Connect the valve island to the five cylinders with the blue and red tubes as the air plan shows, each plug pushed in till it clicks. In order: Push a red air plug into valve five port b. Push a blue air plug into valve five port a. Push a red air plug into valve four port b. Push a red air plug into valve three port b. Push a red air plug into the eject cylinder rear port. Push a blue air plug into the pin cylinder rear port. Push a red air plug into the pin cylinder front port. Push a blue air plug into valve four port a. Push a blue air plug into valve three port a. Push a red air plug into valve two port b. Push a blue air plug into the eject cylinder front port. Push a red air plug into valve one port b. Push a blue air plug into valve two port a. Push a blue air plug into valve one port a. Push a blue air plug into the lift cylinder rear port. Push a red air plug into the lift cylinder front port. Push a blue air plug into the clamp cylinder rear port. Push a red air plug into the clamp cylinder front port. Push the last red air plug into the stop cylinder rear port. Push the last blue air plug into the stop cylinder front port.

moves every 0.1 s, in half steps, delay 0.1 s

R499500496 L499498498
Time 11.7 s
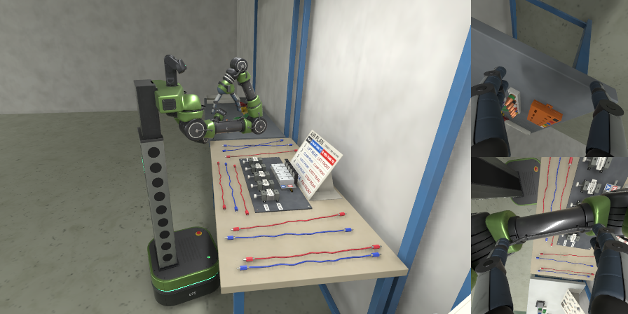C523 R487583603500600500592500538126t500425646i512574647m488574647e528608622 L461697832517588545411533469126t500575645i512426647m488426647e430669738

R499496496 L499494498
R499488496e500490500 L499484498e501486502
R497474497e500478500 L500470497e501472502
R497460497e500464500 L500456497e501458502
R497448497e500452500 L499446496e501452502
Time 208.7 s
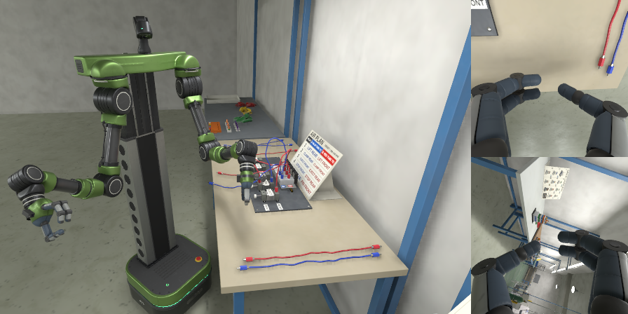C523 R371627415588516455532409528024t500479630i512520630m488520631e356646514 L512660496498600496504496400024t500521629i512480631m488480631e467633583

L497506447508486506500
L498502473
hold
L500498500
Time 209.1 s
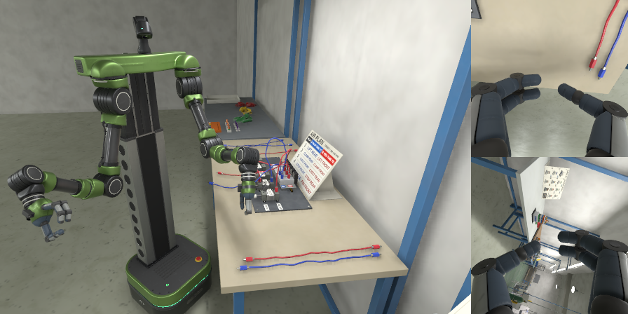C523 R371627415588516455532409528024t500479630i512520630m488520631e356646514 L512662484493600502513503401024t500521629i512480631m488480631e469624573

hold
hold
hold
hold
B504496500
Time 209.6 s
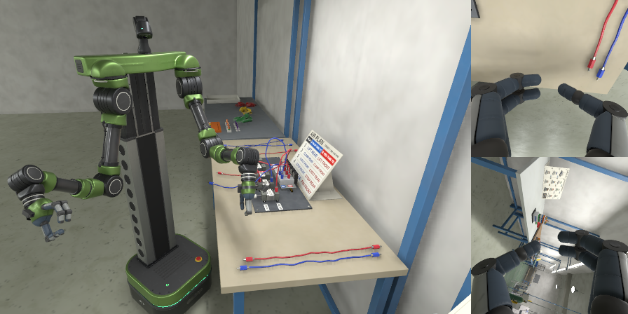C523 R371627415588516455532409528024t500479630i512520630m488520631e356646514 L512662484493600502513503401024t500521629i512480631m488480631e469624573

B512488500
B523477500
B532468500
B538462499
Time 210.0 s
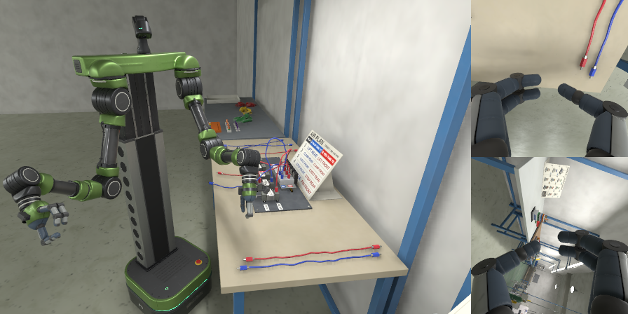C523 R372626407588516455532410529024t500479630i512520630m488520631e357646507 L513661476493600501513502401024t500521629i512480631m488480631e470624565

B540460499
B538462500
B532468500
B523476500
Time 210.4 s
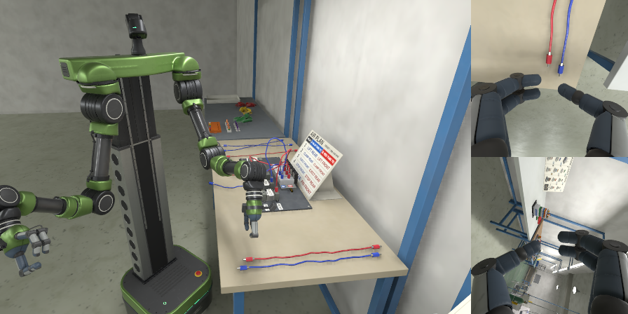C523 R376628380588517455532409528024t500479630i512520630m488520631e360646483 L516663449493600503513503401024t500521629i512480631m488480631e473624542

B513486500
hold
hold
hold
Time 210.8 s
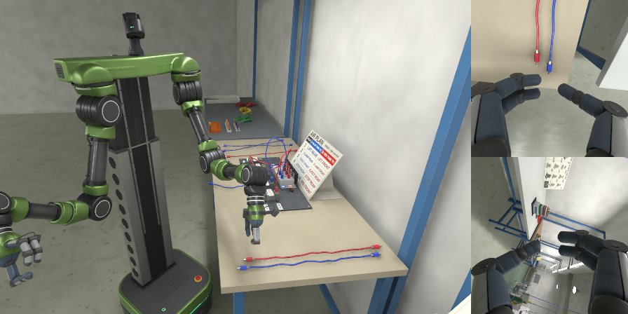C523 R376627375588516455532409528024t500479630i512520630m488520631e361647474 L516662443493600502513503401024t500521629i512480631m488480631e474625533

hold
hold
hold
hold
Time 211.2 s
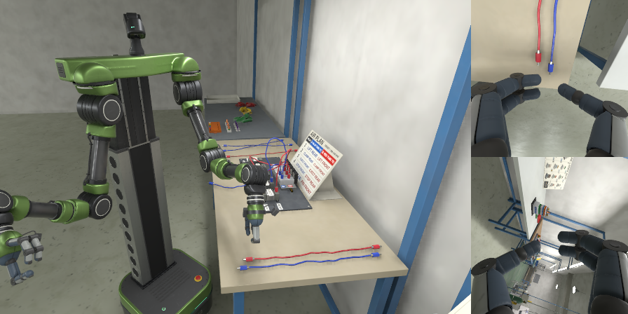C523 R376627375588516455532409528024t500479630i512520630m488520631e361646474 L516662443493600502513503401024t500521629i512480631m488480631e474624532

hold
hold
hold
hold
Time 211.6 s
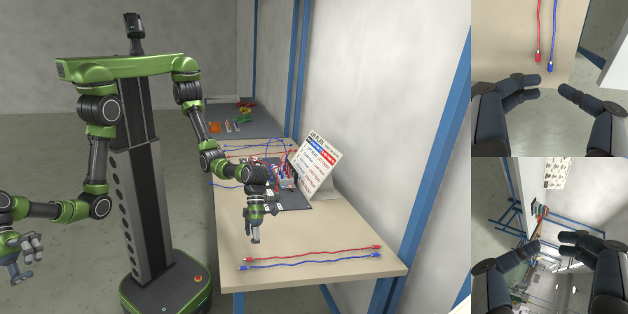C523 R376627375588516455532409528024t500479630i512520630m488520631e361646474 L516662444493600502513503401024t500521629i512480631m488480631e474624532

hold
L500524503
L500550503500500497500
L500574506
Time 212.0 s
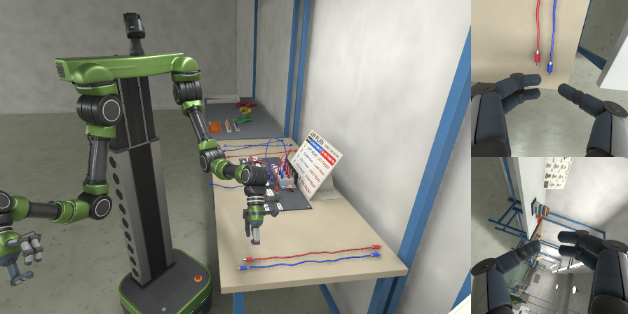C523 R376627375588516455532409528024t500479630i512520630m488520631e361646474 L517664443493600502513503401024t500521629i512480631m488480631e474624532

L500580503502498496500
L500570503
L500552503499498496500
L500530503
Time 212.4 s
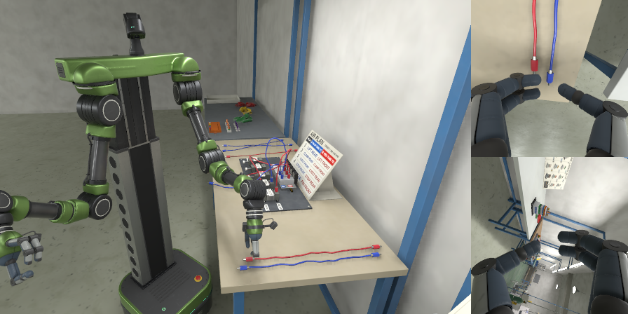C523 R376627375588516455532409528024t500479630i512520630m488520631e361646474 L517678443495600503514504401024t500521629i512480631m488480631e473626534

L498512504499500498500
hold
L500498503
hold
L500502503t500497500i500504500m500504500
L500522503t500498499i500502499m500501499
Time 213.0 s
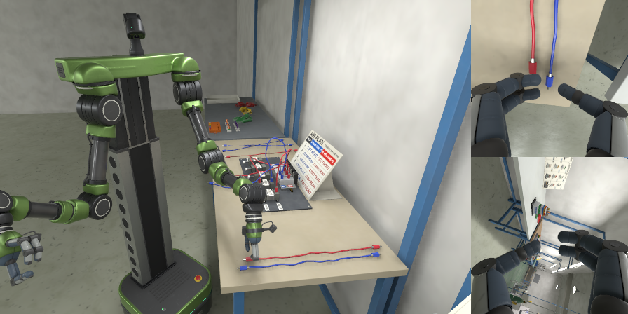C523 R376627375588516455532409528024t500479630i512520630m488520631e361646474 L517681443496600503514503401024t500521629i512480631m488480631e472627534

L500546503500502500500t500497500i500503500m500503500
L500562503t500498499i500502499
L500566503t500496498i500503499m500503499
L500560503t500499500i500501500m500501500
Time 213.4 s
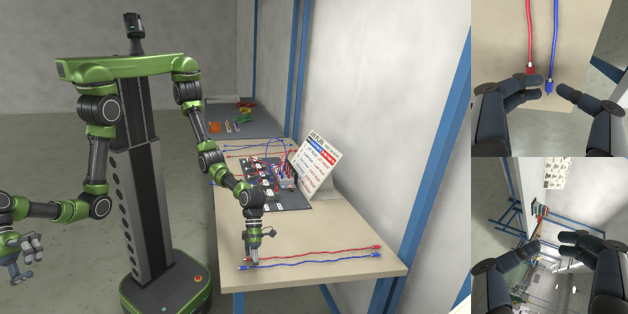C523 R376627375588516455532409528024t500479630i512520630m488520631e361646474 L517687443496600503513504401018t500518629i512483630m488483630e473626534

L500550503497500500500t500498499i500502499m500502499
L500532503t500497502i500504501m500504501
L500518503
Lt500497502m500504501
